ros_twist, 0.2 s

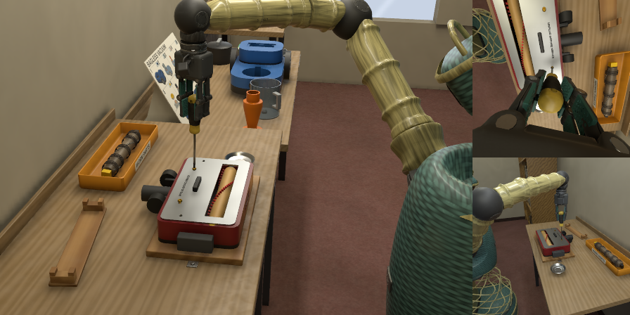R 676 -286 205, 0 0 -100, 90 -44 0, 31. Camera 432 1051 744, 9 -89 -44, -99 -11 2

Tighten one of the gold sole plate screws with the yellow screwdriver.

twist: {linear: {x: 0.001, y: 0.005, z: 0.000}, angular: {x: 0.00, y: -0.02, z: -2.03}}
gripper: {position: 0.021}
